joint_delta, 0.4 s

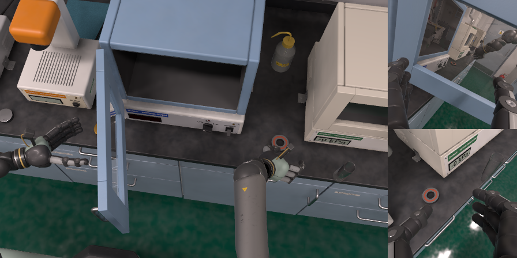R joints -8 117 -9 106 -47 -20 -119, 540 -659 177, 50 -50 -70, -66 -75 6, 63, tips 0 -41 145, 23 40 147, 0 40 147, -23 39 147. L joints 85 59 -99 140 6 -18 -173, 463 -39 280, 45 -89 -7, -83 -45 32, 126, tips 0 76 145, 23 -74 147, 0 -74 147, -23 -74 147. Torso joints 694. Camera 93 -435 1378, 39 6 -92, 15 -99 0

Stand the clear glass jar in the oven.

R379443512398586381513501t500500500i500500500m500500500r500500500 L500500500500500501500500
